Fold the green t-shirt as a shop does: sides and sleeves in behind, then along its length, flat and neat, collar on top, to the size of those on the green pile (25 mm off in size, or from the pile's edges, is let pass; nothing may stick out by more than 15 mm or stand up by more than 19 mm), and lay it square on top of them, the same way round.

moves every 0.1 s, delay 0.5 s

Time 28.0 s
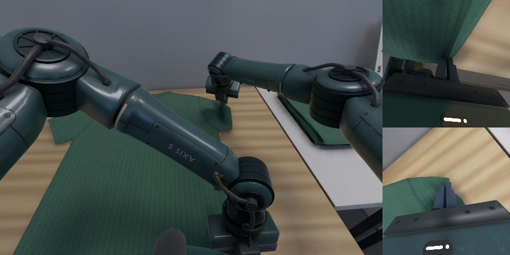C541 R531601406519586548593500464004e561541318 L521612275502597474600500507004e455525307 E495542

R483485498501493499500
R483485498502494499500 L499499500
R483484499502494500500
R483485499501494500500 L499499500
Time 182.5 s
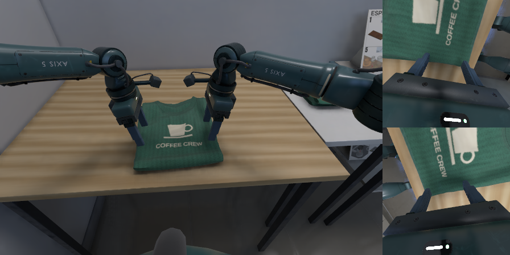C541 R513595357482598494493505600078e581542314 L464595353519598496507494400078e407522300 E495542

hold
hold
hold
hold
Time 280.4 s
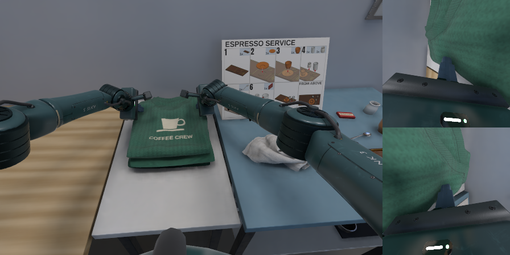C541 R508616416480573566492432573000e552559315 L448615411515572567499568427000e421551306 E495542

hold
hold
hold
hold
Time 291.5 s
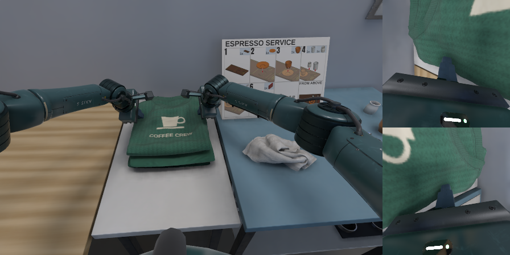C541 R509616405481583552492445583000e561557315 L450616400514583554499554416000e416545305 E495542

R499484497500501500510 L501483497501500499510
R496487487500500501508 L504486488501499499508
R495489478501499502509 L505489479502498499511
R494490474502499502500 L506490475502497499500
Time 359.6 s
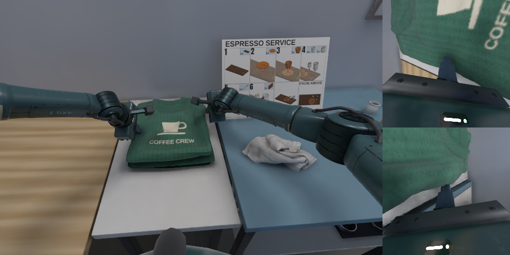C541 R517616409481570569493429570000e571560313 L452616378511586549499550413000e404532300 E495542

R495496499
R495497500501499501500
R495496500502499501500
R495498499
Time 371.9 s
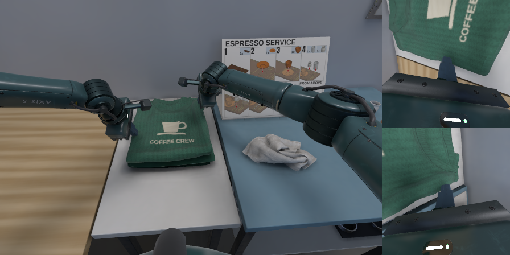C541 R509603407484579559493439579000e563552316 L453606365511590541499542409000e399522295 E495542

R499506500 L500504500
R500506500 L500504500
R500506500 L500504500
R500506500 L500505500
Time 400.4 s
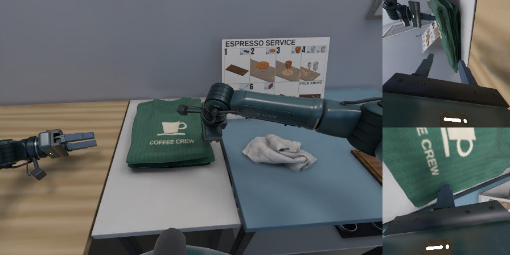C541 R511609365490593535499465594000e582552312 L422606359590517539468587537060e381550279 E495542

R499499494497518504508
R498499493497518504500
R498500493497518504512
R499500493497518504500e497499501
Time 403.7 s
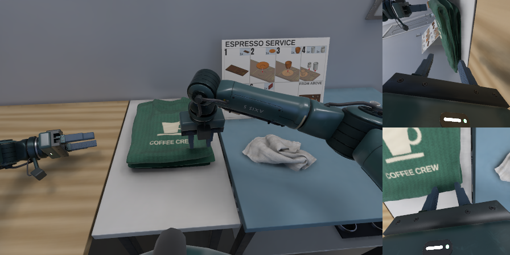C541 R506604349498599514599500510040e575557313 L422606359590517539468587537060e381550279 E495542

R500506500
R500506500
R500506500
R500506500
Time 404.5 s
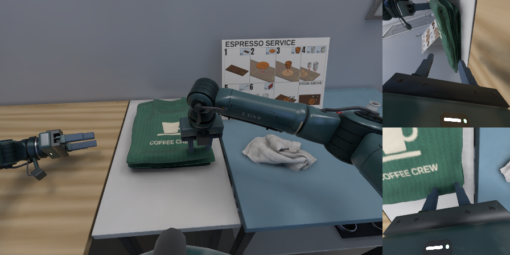C541 R506609349499599514599500510040e575560312 L422606359590517539468587537060e381550279 E495542

R500506500
R500506500
R500505500
R500505500
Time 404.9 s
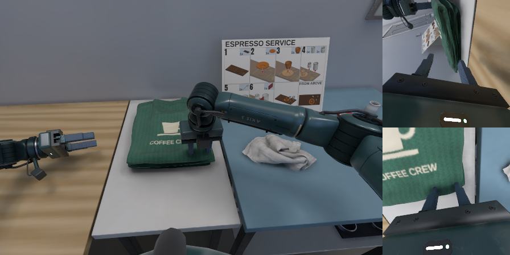C541 R506612349499599514599500510040e575561312 L422606359590517539468587537060e381550279 E495542

R500506500
R500506500
R500505500
R500506499
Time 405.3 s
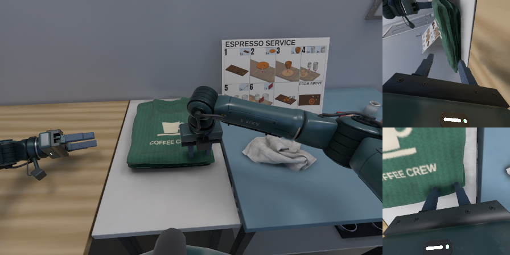C541 R506614349499599514600500510040e575562311 L422606359590517539468587537060e381550279 E495542

R500506499
R501506500
R501505500
hold
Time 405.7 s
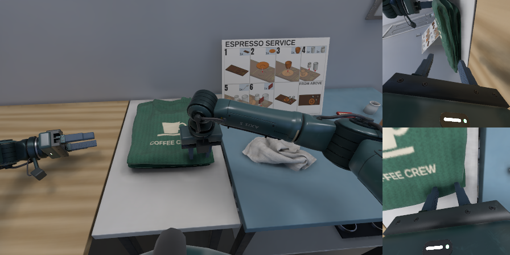C541 R506617349499599514600500510040e575563311 L422606359590517539468587537060e381550279 E495542

hold
hold
hold
hold
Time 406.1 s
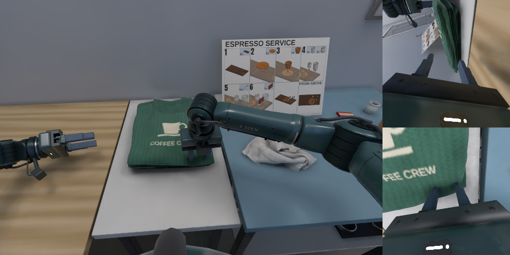C541 R506618349498599514600500510040e575564311 L422606359590517539468587537060e381550279 E495542

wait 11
R500501500
hold
hold
R500494500
R500485500
R500479501
R499477501
R499478501
R499478500
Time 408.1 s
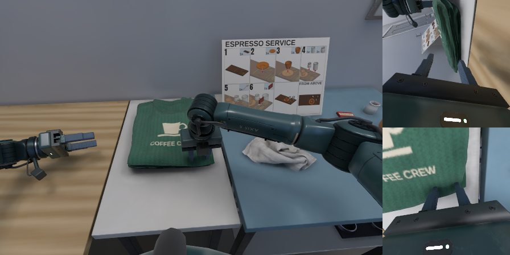C541 R506618349498599514599500510040e575564311 L422606359590517539468587537060e381550279 E495542

R492484499499500499500
R482494498
R476500498 L500500500
R475501498
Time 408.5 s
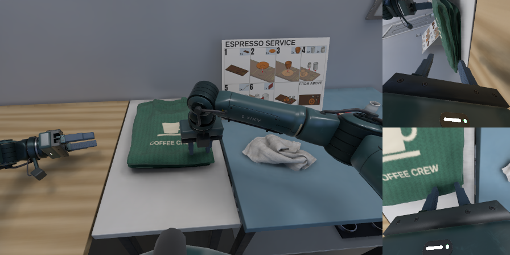C541 R506609349499599514599500510040e575560312 L422606359590517539468587537060e381550279 E495542

R475501498
R475501497
R475500497
R475500498
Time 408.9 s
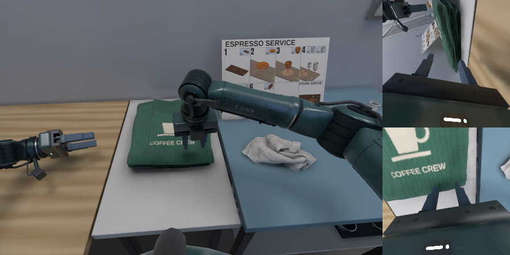C541 R501604348499599513599499510040e571557314 L422606359590517539468587537060e381550279 E495542

R482500499
hold
hold
hold
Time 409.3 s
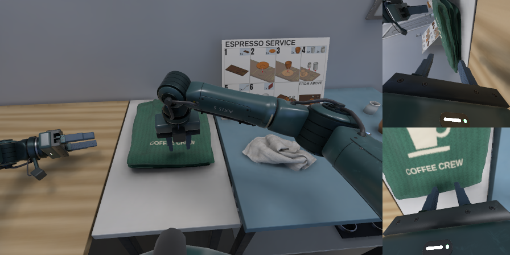C541 R490605347500599513599499510040e561557315 L422606359590517539467587537060e381550279 E495542

hold
R500501500
R500503500
R500505500
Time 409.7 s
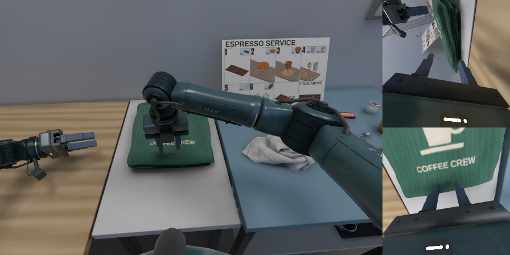C541 R484605347500599513599499510040e554557316 L422606359590517539468587537060e381550279 E495542

R500506499501501500500
R500506499
R500506500500500501500
R500506500
R500506500
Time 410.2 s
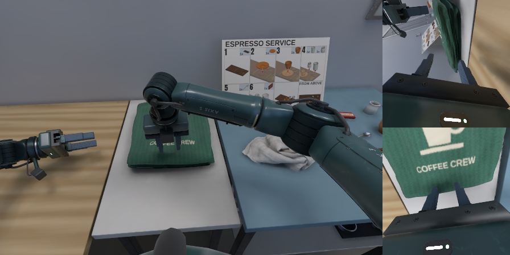C541 R484605347499599513599499510040e554557316 L422606359590517539467587537060e381550279 E495542

R500506500
R500505500
R500505500
R500506499
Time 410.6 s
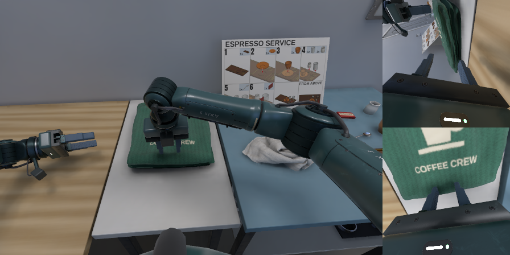C541 R484608347499599514600500509040e555559315 L422606359590517539468587537060e381550279 E495542

R500506499
R500505500
R500505500
R500506500
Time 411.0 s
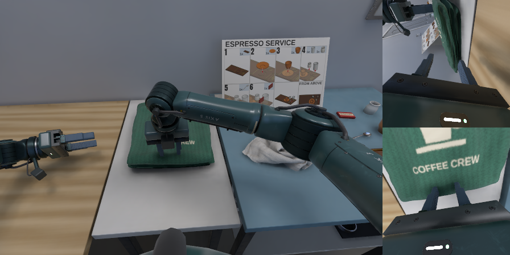C541 R484610347498599514600500509040e555560315 L422606359590517539468587537060e381550279 E495542

R500506500
R500505500
R500505499
R500505499
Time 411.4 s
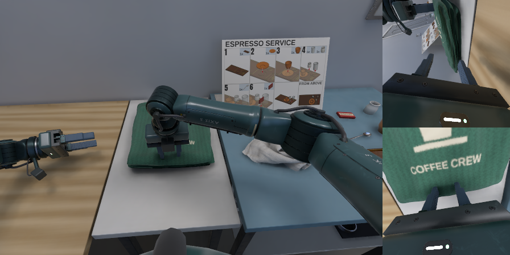C541 R484613347498599514600500509040e555561314 L422606359590517539468587537060e381550279 E495542

R500506500
R500506500
R500506500
R501507500
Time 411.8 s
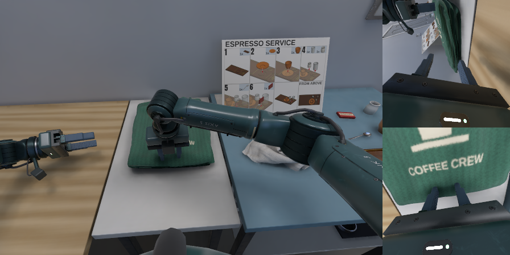C541 R484615347498599514600500509040e555562314 L422606359590517539468587537060e381550279 E495542

R501506500
hold
hold
hold
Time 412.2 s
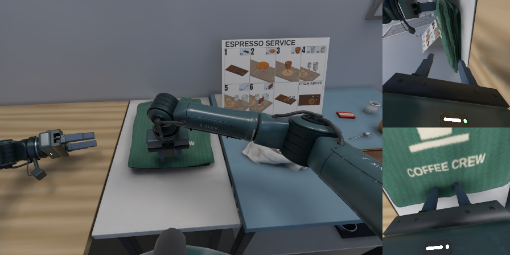C541 R484617347498599514600500509040e555563314 L422606359590517539467587537060e381550279 E495542

hold
hold
hold
hold
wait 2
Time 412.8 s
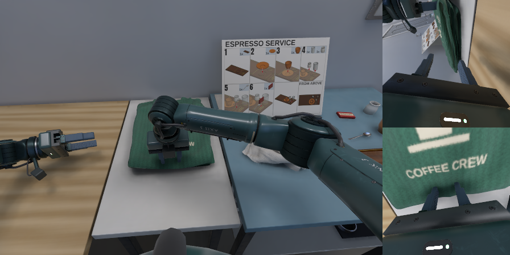C541 R484619347498599514600500509040e555564314 L422606359590517539468587537060e381550279 E495542

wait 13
R500500500
R500492500
R500483500
R500478500
R500477501
R500477501
R499479500
R489487499
R479496498
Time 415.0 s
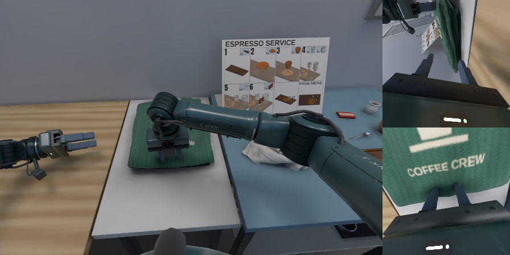C541 R484614346498599514600500509040e555561315 L422606359590517539468587537060e381550279 E495542

R474500497
R474501497
R475501498
R475501498
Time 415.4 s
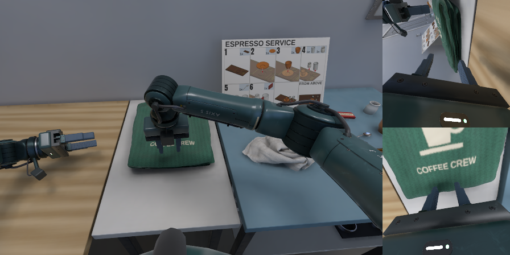C541 R484605347498599514600500509040e555558316 L422606359590517539468587537060e381550279 E495542

R475501497501500500500
R476500497
R485500499
R495500500
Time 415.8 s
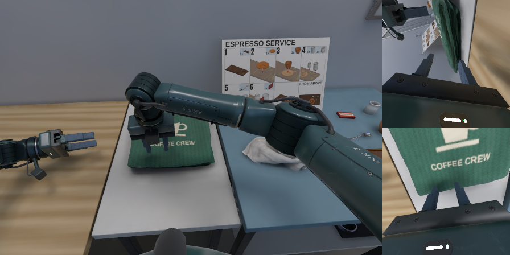C541 R472604346499599514600500509040e542556315 L422606359590517539467587537060e381550279 E495542

hold
hold
hold
R500502500
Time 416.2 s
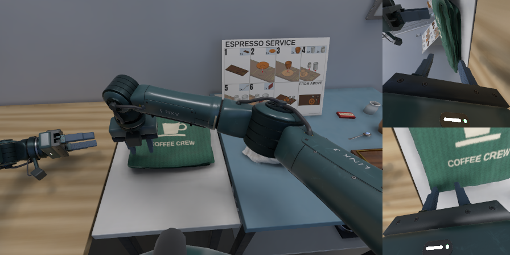C541 R462605345499599514600500509040e532555313 L422606359590517539468587537060e381550279 E495542

R500505500
R500506500
R500506499
R500506499
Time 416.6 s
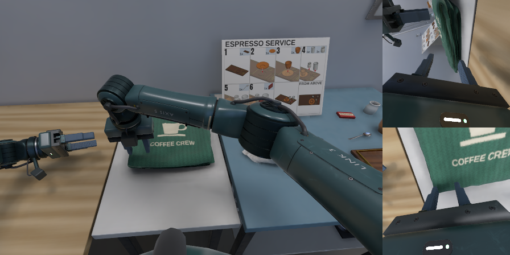C541 R461605345499599514600500509040e532555313 L422606359590517539468587537060e381550279 E495542

R501506500
R501506500
R500506500499500500500
R500506500
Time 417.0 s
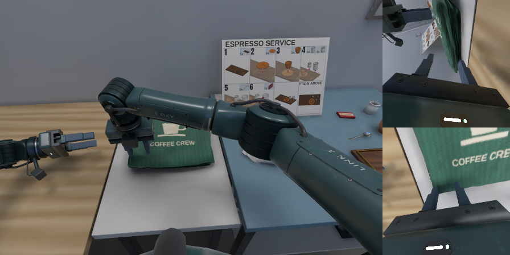C541 R461606345499599514600500509040e532555313 L422606359590517539468587537060e381550279 E495542

R500506500
R500505500
R500505500
R500506500
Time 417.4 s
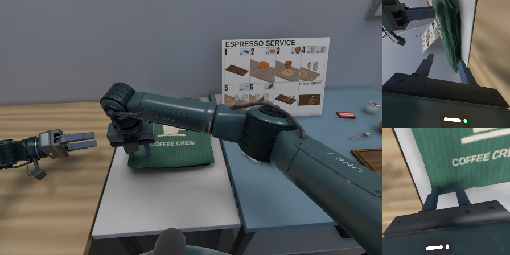C541 R461609345499599514600500509040e533557312 L422606359590517539468587537060e381550279 E495542

R500506500
R500505499
R500505499
R500505500
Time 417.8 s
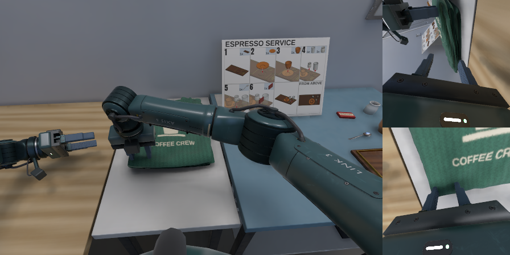C541 R461612345499599514600500509040e532558312 L422606359590517539468587537060e381550279 E495542

R500505500
R500505500
R500506500
R500506499
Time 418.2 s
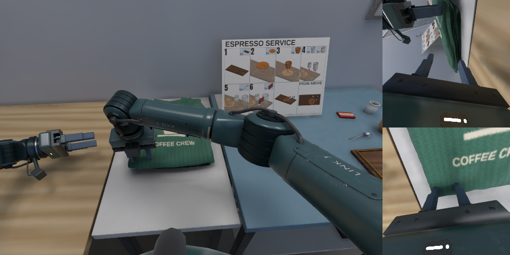C541 R461614344499599513600500509040e532559312 L422606359590517539468587537060e381550279 E495542

R500506499
R500506500
hold
R500502500
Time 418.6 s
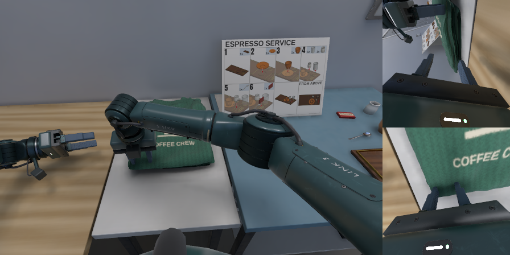C541 R461617344499599513600500509040e532560311 L422606359590517539468587537060e381550279 E495542

hold
hold
hold
hold
